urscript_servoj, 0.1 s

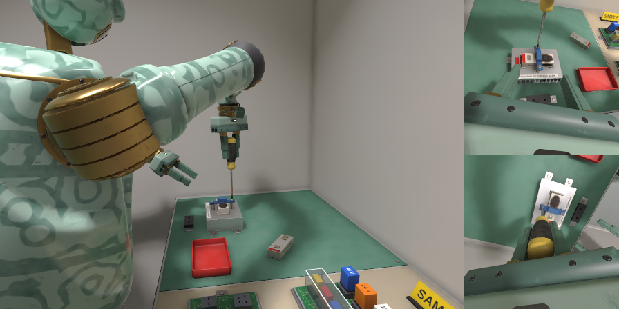R joints 120 -9 -110 58 -92 100 125, 533 65 220, 0 -3 -100, -100 9 0, 29. L joints 14 44 -12 140 76 -75 -160, 432 153 147, 55 -62 -56, -75 -67 0, 70. Torso joints 283. Base. Camera -23 -586 388, 64 74 -19, 75 -66 -3
servoj([2.0879, -0.1523, -1.9285, 1.0065, -1.6115, 1.7513, 2.1864]) # right
rq_move(187) # right
servoj([0.2398, 0.7719, -0.2150, 2.4490, 1.3194, -1.3161, -2.7891]) # left
rq_move(92) # left
set_torso([0.283])
set_base([0.000, 0.000, 0.0000])

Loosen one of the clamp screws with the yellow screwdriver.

servoj([2.0914, -0.1490, -1.9331, 1.0272, -1.6160, 1.7305, 1.7122]) # right
rq_move(254) # right
servoj([0.2415, 0.7713, -0.2158, 2.4483, 1.3195, -1.3169, -2.7885]) # left
set_base([0.000, 0.000, 0.0003])
